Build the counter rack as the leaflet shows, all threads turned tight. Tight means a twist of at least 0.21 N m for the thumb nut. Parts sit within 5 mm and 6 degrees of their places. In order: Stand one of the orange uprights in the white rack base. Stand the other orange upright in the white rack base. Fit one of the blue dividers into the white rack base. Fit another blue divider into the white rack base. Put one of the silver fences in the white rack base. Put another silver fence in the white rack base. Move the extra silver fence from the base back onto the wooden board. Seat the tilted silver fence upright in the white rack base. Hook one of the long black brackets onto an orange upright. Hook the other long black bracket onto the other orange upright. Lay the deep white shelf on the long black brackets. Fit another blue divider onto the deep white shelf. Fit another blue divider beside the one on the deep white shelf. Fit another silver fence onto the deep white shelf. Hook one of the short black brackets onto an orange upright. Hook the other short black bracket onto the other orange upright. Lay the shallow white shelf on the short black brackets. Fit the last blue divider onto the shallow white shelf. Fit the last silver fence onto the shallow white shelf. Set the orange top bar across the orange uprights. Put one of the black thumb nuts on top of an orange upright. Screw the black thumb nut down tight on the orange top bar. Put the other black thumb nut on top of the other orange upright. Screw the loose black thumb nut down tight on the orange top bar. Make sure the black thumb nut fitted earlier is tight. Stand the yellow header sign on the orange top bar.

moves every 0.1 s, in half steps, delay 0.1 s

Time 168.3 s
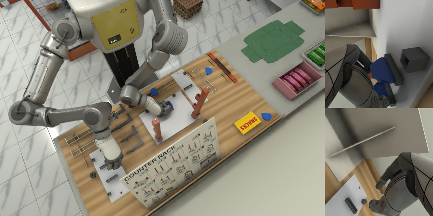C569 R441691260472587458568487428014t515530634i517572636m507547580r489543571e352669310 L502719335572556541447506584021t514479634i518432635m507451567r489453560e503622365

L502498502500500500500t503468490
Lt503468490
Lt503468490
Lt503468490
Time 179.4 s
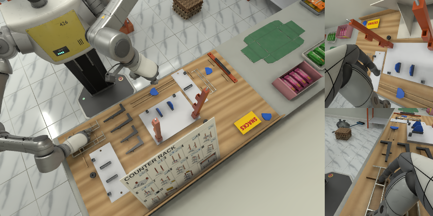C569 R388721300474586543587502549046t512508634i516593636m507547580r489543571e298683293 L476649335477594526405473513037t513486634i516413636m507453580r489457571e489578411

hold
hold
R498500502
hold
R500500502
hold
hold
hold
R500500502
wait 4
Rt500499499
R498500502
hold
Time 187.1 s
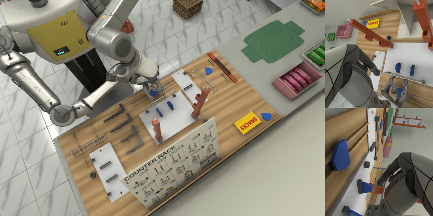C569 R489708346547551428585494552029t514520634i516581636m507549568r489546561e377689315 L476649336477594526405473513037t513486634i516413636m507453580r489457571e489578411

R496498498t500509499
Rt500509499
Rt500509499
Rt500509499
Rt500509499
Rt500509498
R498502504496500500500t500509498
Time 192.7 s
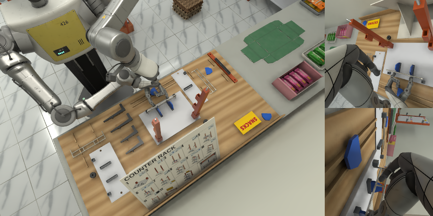C569 R491715343545553428586495550046t512508634i516593636m507547580r489543572e376692316 L476649336477594526405473513037t513486634i516413636m507453580r489457571e489578411

hold
hold
Rt500502500i500497500
Rt501503500i500495500
hold
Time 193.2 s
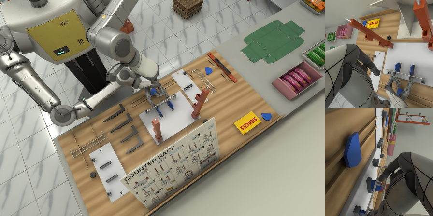C569 R491715343545553428586495550046t512508634i516593636m507547580r489543572e376691315 L476649336477594526405473513037t513486634i516413636m507453580r489457571e489578411

Rt501503500i500495500
Ri500495500
Rt501502500i500495500
Rt501502500i500495500
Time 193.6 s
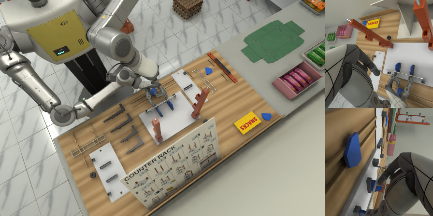C569 R491715343545553428586495550040t512511634i516587636m507547580r489543572e376691315 L476649336477594526405473513037t513486634i516413636m507453580r489457571e489578411

Ri500495500
Rt501503500i500495500
Ri500499500
Rt501503500i500501500
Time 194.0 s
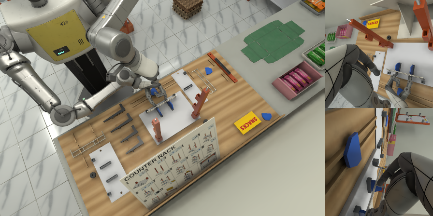C569 R491715343545553428586495550034t513514634i516581636m507547580r489543572e376691315 L476649336477594526405473513037t513486634i516413636m507453580r489457571e489578411

Rt501503500
Rt501504500
Rt501504500
Rt501504500
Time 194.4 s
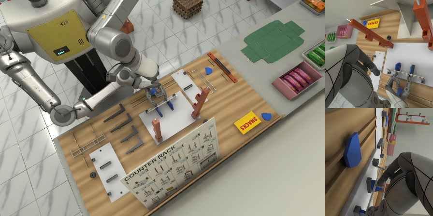C569 R491715343545553428586495550031t513518634i516582636m507547580r489543572e376691315 L476649336477594526405473513037t513486634i516413636m507453580r489457571e489578411

Rt501504500
Rt501504500
Rt501504500
hold
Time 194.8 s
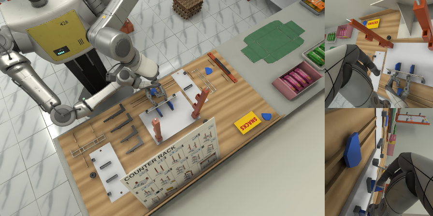C569 R491715343545553428586495550026t514522634i516582636m507547580r489543572e376691315 L476649336477594526405473513037t513486634i516413636m507453580r489457571e489578411

Rt501503500
Rt501503500
hold
Rt501503500
hold
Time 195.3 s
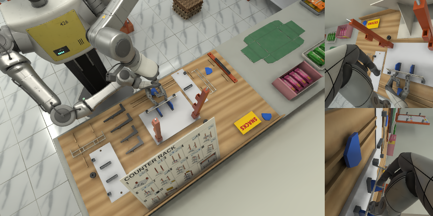C569 R491715343545553428586495550022t515527634i516582636m507547580r489543572e376691315 L476649336477594526405473513037t513486634i516413636m507453580r489457571e489578411

Rt501503500
hold
Rt501503501
hold
Rt501503500
Rt501505500
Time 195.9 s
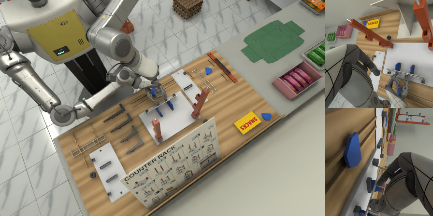C569 R491715343545553428586495550017t515532635i516582636m507547580r489543572e376691315 L476649336477594526405473513037t513486634i516413636m507453580r489457571e489578411

Rt501505500
hold
Rt501504500
Rt501504500
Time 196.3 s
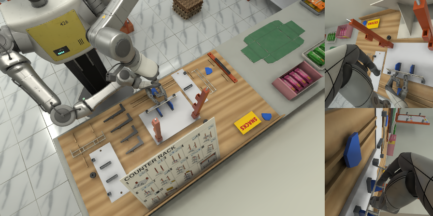C569 R491715343545553428586495550012t516537635i516582636m507547580r489543572e376691315 L476649336477594526405473513037t513486634i516413636m507453580r489457571e489578411

Rt501504500
Rt501504500
Rt501504500
Rt501504500
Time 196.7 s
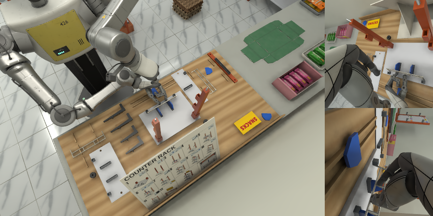C569 R491715343545553428586495550007t517541635i516582636m507547580r489543572e376691315 L476649336477594526405473513037t513486634i516413636m507453580r489457571e489578411

Rt500501500i500499500
Rt500504498i500493499m500500499r500500499
Rt500501500i500498500m499500500r500500499
Rt500499500i500499500r500501500
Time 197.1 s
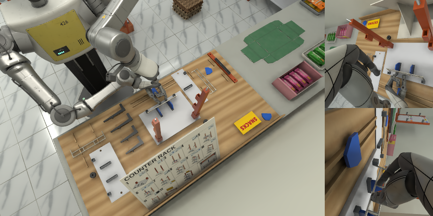C569 R491715343545553428586495550003t518545634i516580635m507547580r489543571e376691315 L476649336477594526405473513037t513486634i516413636m507453580r489457571e489578411

Rt500503499i500497499m500500499r500500499
R498498500t501508497i501491498m501500496r500500497
Rt501509497i501491499r500500497
Rt500507497i500493499m500500497r500500497
